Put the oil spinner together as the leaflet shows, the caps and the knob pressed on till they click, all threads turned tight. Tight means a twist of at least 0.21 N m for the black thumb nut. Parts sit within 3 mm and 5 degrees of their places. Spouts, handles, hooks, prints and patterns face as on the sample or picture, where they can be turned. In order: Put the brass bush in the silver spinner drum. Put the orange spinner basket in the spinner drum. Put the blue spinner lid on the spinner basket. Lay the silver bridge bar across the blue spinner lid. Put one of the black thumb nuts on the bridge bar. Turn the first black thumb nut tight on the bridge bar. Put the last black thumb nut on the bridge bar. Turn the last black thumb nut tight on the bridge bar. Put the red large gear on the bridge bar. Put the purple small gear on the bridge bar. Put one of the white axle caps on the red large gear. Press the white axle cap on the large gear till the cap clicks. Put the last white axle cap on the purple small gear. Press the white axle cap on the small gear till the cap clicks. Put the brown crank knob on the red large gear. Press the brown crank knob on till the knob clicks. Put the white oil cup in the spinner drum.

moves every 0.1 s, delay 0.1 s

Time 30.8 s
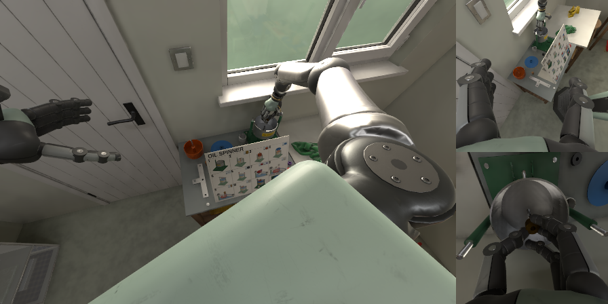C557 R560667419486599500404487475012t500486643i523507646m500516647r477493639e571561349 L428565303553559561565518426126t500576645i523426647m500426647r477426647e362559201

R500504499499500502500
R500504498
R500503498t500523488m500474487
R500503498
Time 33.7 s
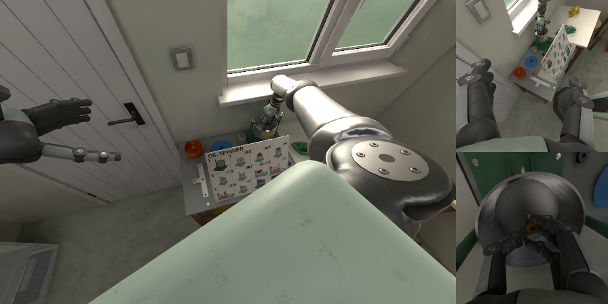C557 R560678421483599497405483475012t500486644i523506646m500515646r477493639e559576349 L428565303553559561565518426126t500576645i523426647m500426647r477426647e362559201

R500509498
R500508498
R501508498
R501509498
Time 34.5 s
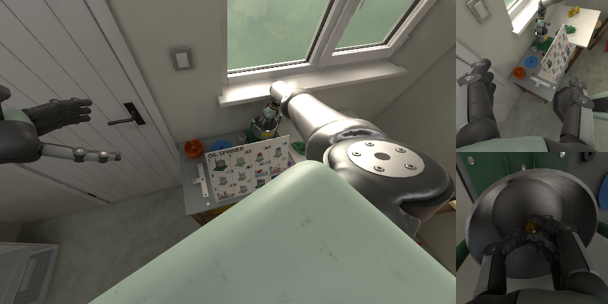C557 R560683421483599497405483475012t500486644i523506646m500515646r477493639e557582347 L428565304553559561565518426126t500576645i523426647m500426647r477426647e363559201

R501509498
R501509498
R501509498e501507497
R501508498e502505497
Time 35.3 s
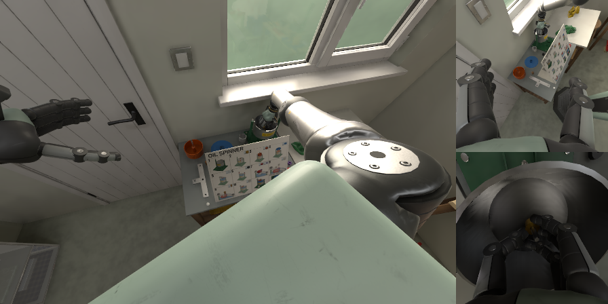C557 R560688421483599497405483475012t500486643i523506646m500516646r477493639e557587345 L428565304553559561565518426126t500576645i523426647m500426647r477426647e363559202

R501510497e500517491
R500511496t500527484i500485492m500480492e498522488
R500511496e498516491
R500511496500500500500e500507496
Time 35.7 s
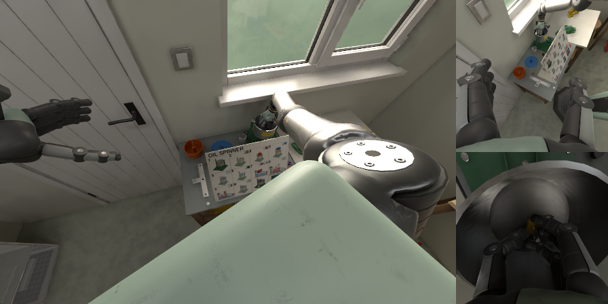C557 R560688421484599497405484475012t500488642i523507646m500517647r477493639e557593343 L428565304553559561565518426126t500576645i523426647m500426647r477426647e363559202

hold
Rt500523488
hold
R498506496
R499504497e495500500
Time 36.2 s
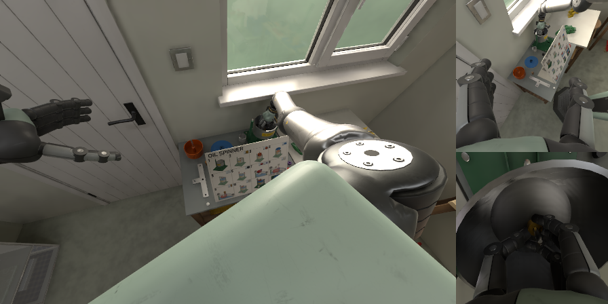C557 R561688421484599497404483476012t500490641i523509646m500519647r477493639e556595341 L428565304553559561565518426126t500576645i523426647m500426647r477426647e362559202

R500502497500500500500e495496503
hold
R499505497500500499500
R499506497e506487507
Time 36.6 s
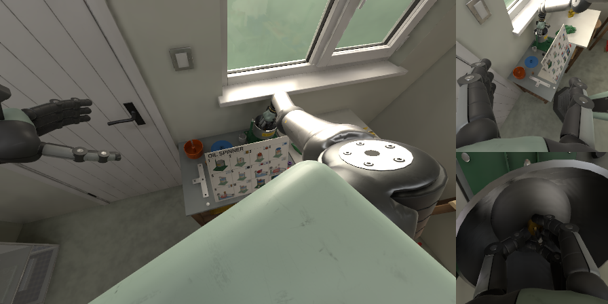C557 R561688420483599497404483476012t500490641i523509646m500520648r477493639e555594341 L428565304553559561565518426126t500576645i523426647m500426647r477426647e362559201

R499508496e507486507
R499509496e505492504
Re501499500
hold
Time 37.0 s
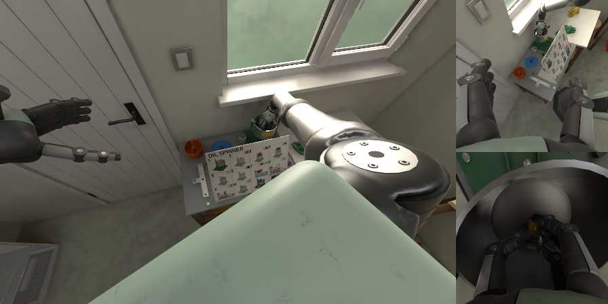C557 R561688421484599497404484476012t500491641i523509646m500520648r477493639e558588345 L428565304553559561565518426126t500576645i523426647m500426647r477426647e362559202

hold
R500503497t500511495i500491497m500487497
R500498497t500499500i500499500m500499500e495495503
R500497497i500501500m500501500r500501500e493500501
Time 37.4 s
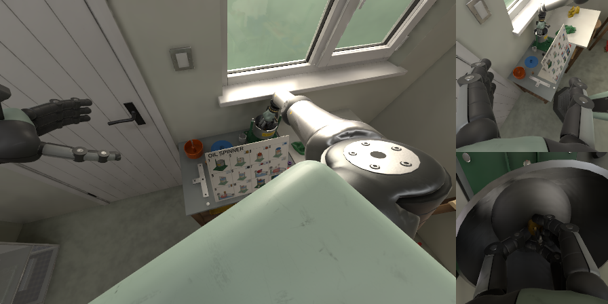C557 R561688421484599497404484476013t500490642i523509646m500520648r477493639e558587345 L428565304553559561565518426126t500576645i523426647m500426647r477426647e362559202

hold
R500497497t500500499i500501499m500500499r500502500
R500495497501501500500m500500499r500502500
R502488494t500496500i500505500m500504499r500506501
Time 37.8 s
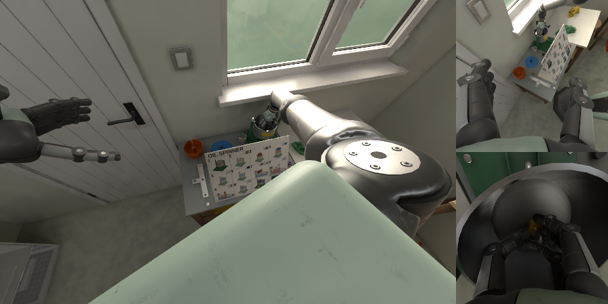C557 R561688420484599497404484476017t500488642i523511646m500523648r477494639e557586345 L428565303553559561565518426126t500576645i523426647m500426647r477426647e362559201

R503480489t500488502i500513500m500507499r500518505
R504472483499499500500t500482503i500514500m500507499r500524506
R505463478500497500500t500480502i500509500m500503499r500523505
R504459479503491499500t500482502m500499500r500515503
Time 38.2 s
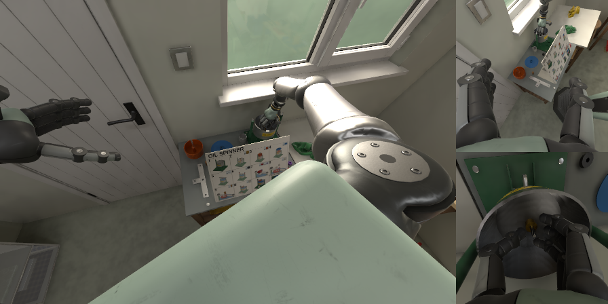C557 R562676414484599498404484475037t500475644i523524646m500529647r477515645e574567347 L428565303553559561565518426126t500576645i523426647m500426647r477426647e363559200

R497461482507483499500t500494501m500497500r500508502e547469486
R486461485511475498500t500503501m500496500r500504501e540473484
R477457488513469497500t500507500
R466458488514466496500
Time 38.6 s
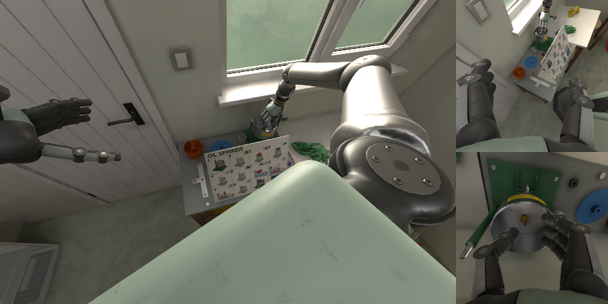C557 R558662409486599507415492448039t500469645i523524646m500526647r477523647e589556343 L428565303553559561565518426126t500576645i523426647m500426647r477426647e362559201

R458464488515465495500r500501500
R453477487515466493500
R449493486515467491500
R445504485515466490500
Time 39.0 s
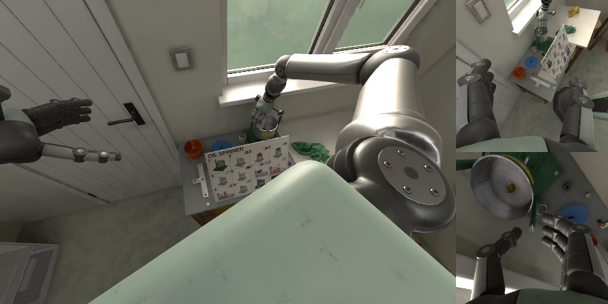C557 R540649405488597523453515413034t500473645i523524646m500525647r477524647e596550339 L428565303553559561565518426126t500576645i523426647m500426647r477426647e362559201

R446509486514467489500e471498517
R445510486514467487500
R445510487514467486500
R445512486514467484500
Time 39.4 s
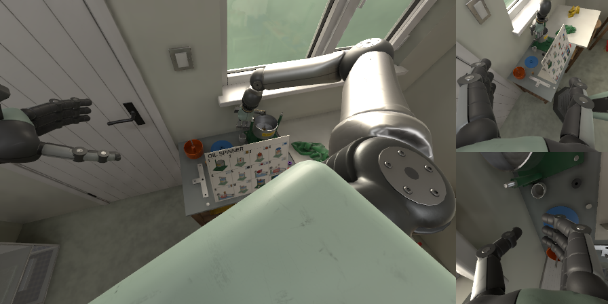C557 R516653399490592538504538408034t500473645i523524646m500525647r477524647e585549345 L428565303553559561565518426126t500576645i523426647m500426647r477426647e362559201

R445511487514469483500
R446511487514470482500
R445511488513470480500e435512510
R445512488513470479500
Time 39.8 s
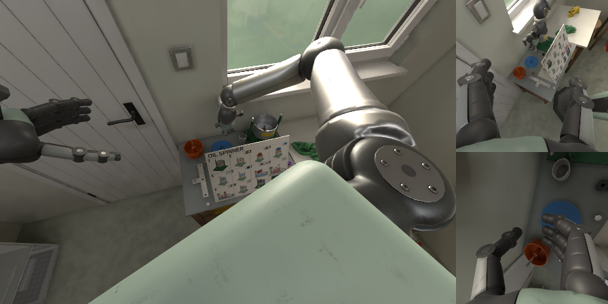C557 R493658395493585552555547431034t500473645i523524646m500525647r477524647e562551352 L428565303553559561565518426126t500576645i523426647m500426647r477426647e362559201

R445512487513471478500
R447512488513473477500e427519490
R446511488512474475500e429523484
R449511488511476475500e432523477
